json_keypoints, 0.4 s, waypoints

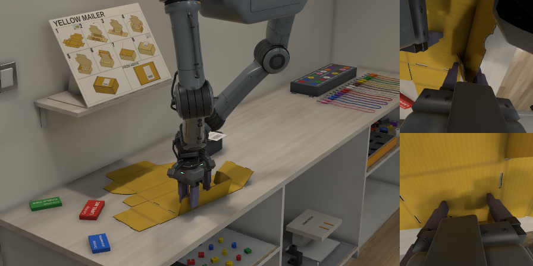R 257 -32 15, 0 0 -100, 0 -100 0, 93. L 180 79 45, 0 0 -100, -100 0 0, 38. Base. Camera -1129 1363 969, 65 -67 -35, -72 -70 -1
{"right": {"points": [256.4, -32.2, 134.8, 256.9, 24.5, 14.8, 256.6, -89.0, 14.8]}, "left": {"points": [179.5, 79.3, 165.0, 150.8, 79.0, 44.9, 208.9, 79.2, 45.1]}, "base": [0.0, 0.0, 0.000]}

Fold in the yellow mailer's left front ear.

{"right": {"points": [252.0, -33.0, 126.9, 252.0, 23.9, 6.9, 251.7, -89.7, 6.9]}, "left": {"points": [178.5, 80.7, 164.7, 165.6, 80.4, 44.6, 192.0, 80.5, 44.7]}, "base": [-0.1, -0.1, 0.000]}
